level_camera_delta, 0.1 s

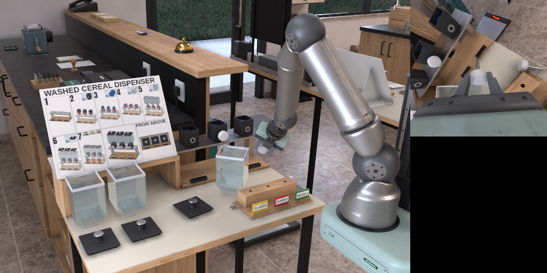R 214 649 1480, -20 76 62, 88 42 -23, 38. Base. Camera 809, 0 38 93, 100 0 0

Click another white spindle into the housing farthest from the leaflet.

R500499519513489493490 B500500500
